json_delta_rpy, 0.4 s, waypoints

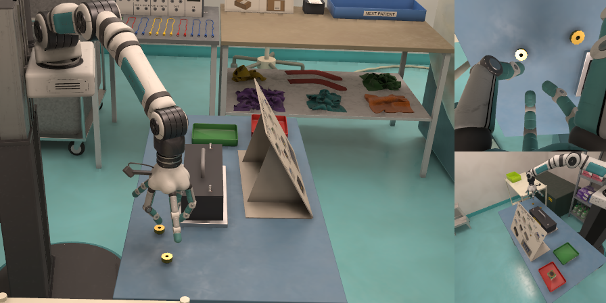R 339 -659 943, 0 1 -100, 93 37 0, 38, tips 0 -27 146, 112 -36 129, 16 22 146, -16 22 146, -113 -37 129. Base. Camera 204 -1991 1802, 18 87 -45, 98 -18 4

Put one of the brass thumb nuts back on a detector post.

{"arm": {"position": {"x": -7.7, "y": -19.0, "z": -67.9}, "rotation": {"roll": -0.4, "pitch": -0.1, "yaw": 3.9}, "thumb": {"thumb_x": 0.0, "thumb_y": -0.1, "thumb_z": 0.0}, "index": {"index_x": 0.3, "index_y": 0.0, "index_z": -0.3}, "middle": {"middle_x": -0.2, "middle_y": 0.0, "middle_z": -0.1}, "ring": {"ring_x": -0.1, "ring_y": 0.1, "ring_z": 0.0}, "little": {"little_x": -0.2, "little_y": -0.1, "little_z": 0.4}}}
